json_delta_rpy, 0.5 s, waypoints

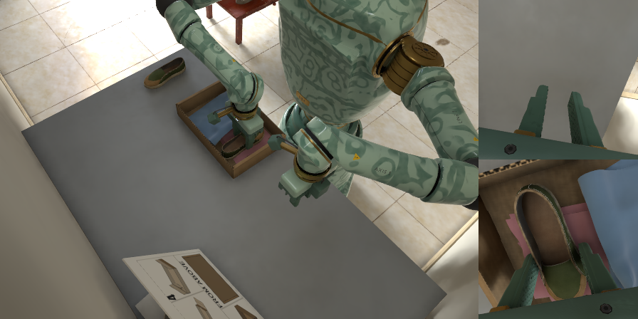R 407 19 34, 0 0 -100, -1 -100 0, 48. L 461 292 174, -1 0 -100, -100 0 1, 25. Base. Camera 801 499 926, -33 -41 -85, -80 60 2

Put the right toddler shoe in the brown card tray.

{"right": {"position": {"x": -0.4, "y": -0.7, "z": 3.1}, "grip": 0.59}, "left": {"position": {"x": 0.0, "y": -0.1, "z": 0.0}}, "base": {"forward": 0.1, "left": -0.1, "turn_left": 0.0}}
